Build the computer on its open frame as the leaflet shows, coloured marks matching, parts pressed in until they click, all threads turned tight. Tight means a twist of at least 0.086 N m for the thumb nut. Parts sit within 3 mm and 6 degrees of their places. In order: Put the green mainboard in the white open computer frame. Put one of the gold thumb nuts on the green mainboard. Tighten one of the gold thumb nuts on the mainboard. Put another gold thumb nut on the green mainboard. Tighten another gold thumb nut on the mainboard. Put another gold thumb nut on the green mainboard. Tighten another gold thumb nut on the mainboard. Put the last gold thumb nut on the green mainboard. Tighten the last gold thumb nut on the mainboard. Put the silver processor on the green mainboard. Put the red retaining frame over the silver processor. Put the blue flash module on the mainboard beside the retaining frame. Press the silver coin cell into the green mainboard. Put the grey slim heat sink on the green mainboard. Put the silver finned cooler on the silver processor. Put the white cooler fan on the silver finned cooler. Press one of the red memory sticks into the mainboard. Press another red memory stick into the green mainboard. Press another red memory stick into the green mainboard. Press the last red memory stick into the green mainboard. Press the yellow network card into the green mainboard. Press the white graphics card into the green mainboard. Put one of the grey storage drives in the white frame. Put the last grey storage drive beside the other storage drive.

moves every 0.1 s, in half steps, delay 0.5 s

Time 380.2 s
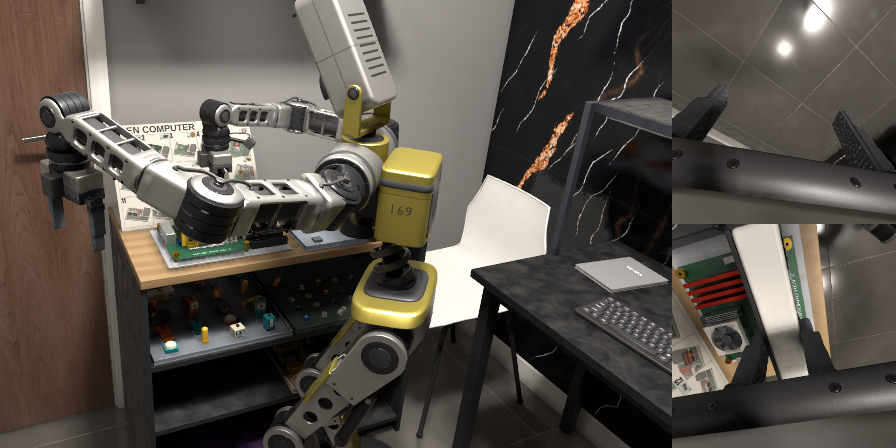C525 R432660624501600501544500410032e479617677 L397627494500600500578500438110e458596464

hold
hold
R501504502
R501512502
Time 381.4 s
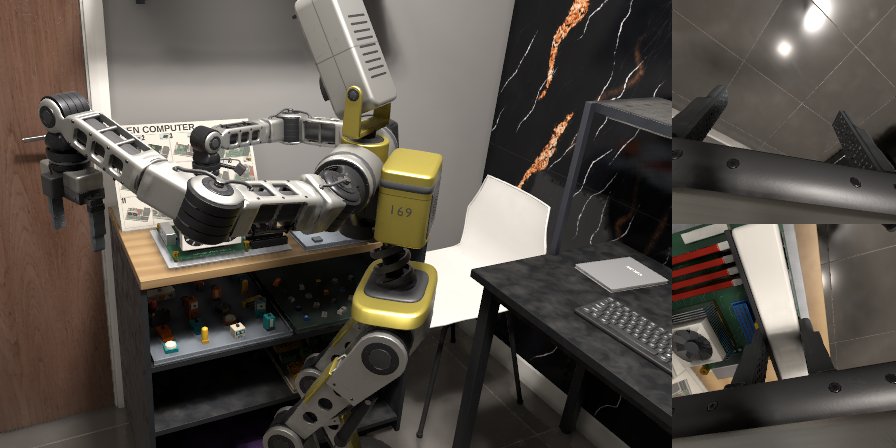C525 R428675620500600500544500410032e477623673 L397627494500600500578500438110e458597464

hold
R500506500
R500510500
R500514500
R500520500
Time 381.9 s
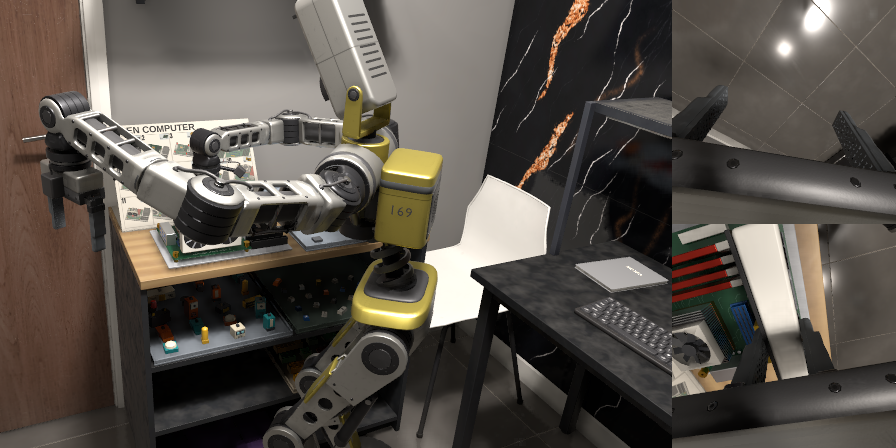C525 R428676620501600500544500410032e476624673 L397627494500600500578500438110e458597464

R498522501
R498524501
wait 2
R498516501
R498510501
R498504501
R498498501
R498494501
hold
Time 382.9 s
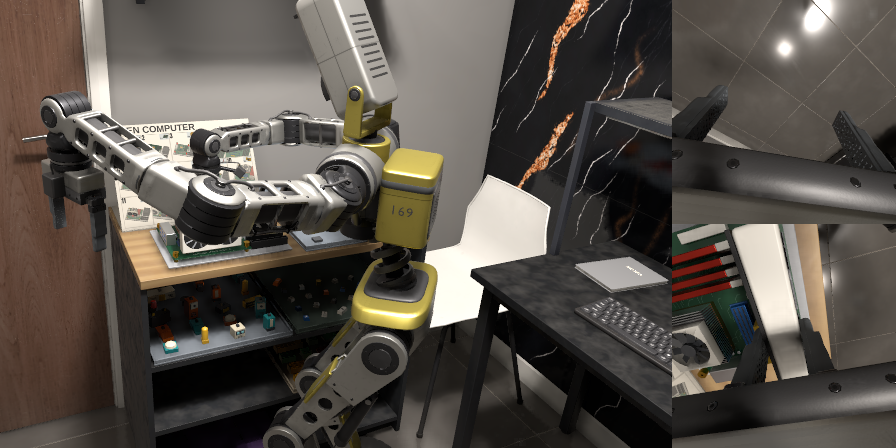C525 R428676620501600500544500410032e476625673 L397627493500600500578500438110e458597464

R498492501
hold
hold
R498494501500500500510
R498494501500500500507
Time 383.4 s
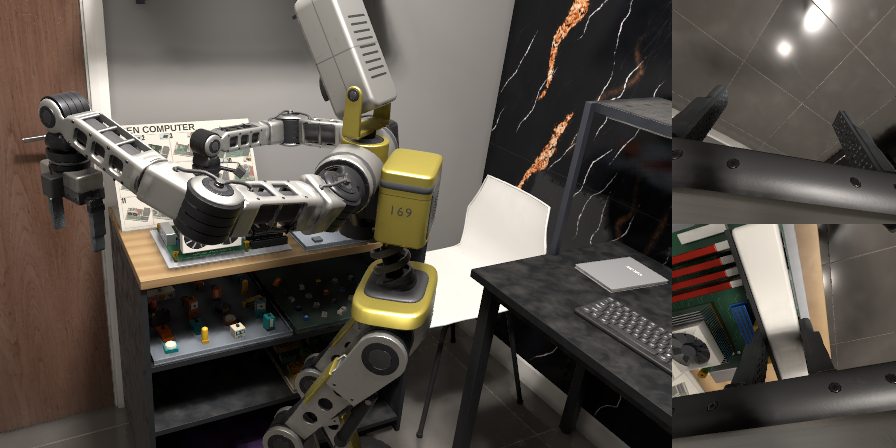C525 R428676620501600500544500410032e477625673 L397627494500600500578500438110e458597464

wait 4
R502500499500500500500
hold
R501488502
R503462505
R509448513
